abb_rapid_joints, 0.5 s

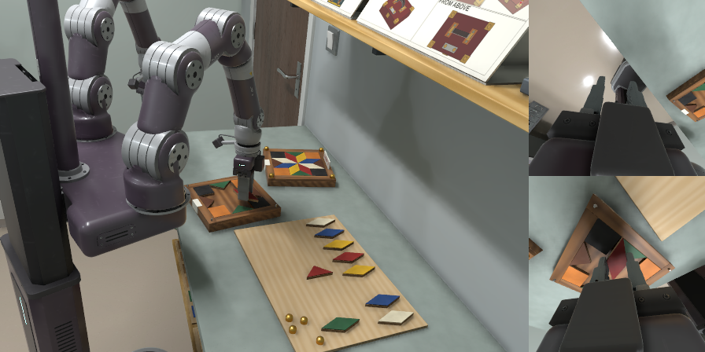R joints -23 22 39 96 -1 23 76, 387 -53 70, 0 -1 -100, -79 -62 1, 34. L joints 35 16 16 119 1 28 -18, 325 371 159, 1 0 -100, 30 -95 1, 42. Torso joints 773. Base. Camera -314 -972 756, 56 67 -48, 79 -61 6
T_ROB_R: MoveAbsJ [-22.8,22.0,39.4,95.5,-1.2,23.2,75.6], vmax, fine, tool0;
T_ROB_R: g_MoveTo 34.2;
T_ROB_L: MoveAbsJ [34.7,15.8,16.5,119.1,1.0,27.9,-18.2], vmax, fine, tool0;
T_ROB_L: g_MoveTo 41.9;
Set_torso [773.0];
Set_base [0.0,0.0,0.0];

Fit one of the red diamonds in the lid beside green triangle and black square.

T_ROB_R: MoveAbsJ [-24.5,24.6,39.9,93.7,0.2,21.6,80.6], vmax, fine, tool0;
T_ROB_R: g_MoveTo 28.7;
T_ROB_L: MoveAbsJ [34.7,15.8,16.5,119.1,1.1,28.0,-18.4], vmax, fine, tool0;
Set_base [-0.1,0.2,0.0];
